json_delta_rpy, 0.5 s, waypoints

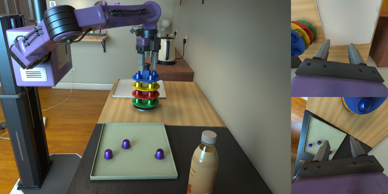R 539 -225 260, 0 0 -100, 80 60 0, 60. L 564 154 236, 0 0 -100, 35 94 0, 56. Base. Camera 457 -1099 490, 8 92 -38, 100 -7 3

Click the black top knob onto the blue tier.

{"done": true}
